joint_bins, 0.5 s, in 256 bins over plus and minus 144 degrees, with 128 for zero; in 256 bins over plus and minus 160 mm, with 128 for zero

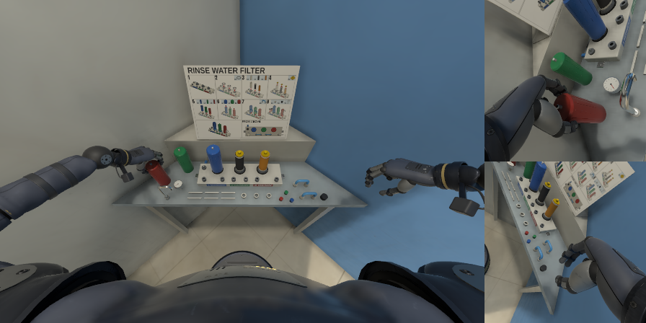R joints 35 115 -64 124 127 -27 -50, 343 -417 283, 0 0 -100, 79 61 0, 25, tips 15 27 125, 23 66 126, 7 67 126, -10 41 66, -21 39 60. L joints 31 71 -53 95 78 -33 -27, 513 394 139, 12 14 -98, -76 65 0, 50, tips 15 -14 124, 24 -79 125, 6 -79 125, -10 -40 63, -21 -40 57. Torso joints 887. Base. Head 0 55. Camera 122 0 737, 57 0 -82, 0 -100 0

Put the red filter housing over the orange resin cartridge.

128 128 128 128 128 128 128 65 128 128 128 128 128 128 128 128 128 128 128 128 128 128 128 129 129 128 129 128 127 129 95 127 127 127 128 129 127 128 130 127 128 128 124 128 127 125 128 128 128 128 128 128
